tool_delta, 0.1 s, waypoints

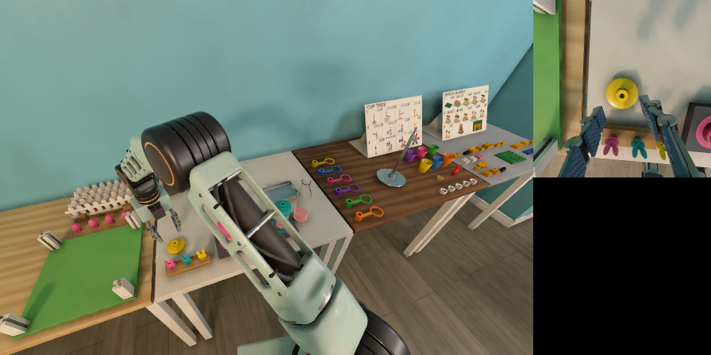R -347 635 428, 0 100 1, 76 0 66, 55. Base. Camera 739, 0 66 75, 100 0 0

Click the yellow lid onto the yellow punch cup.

R499500519501500499500 B500500500
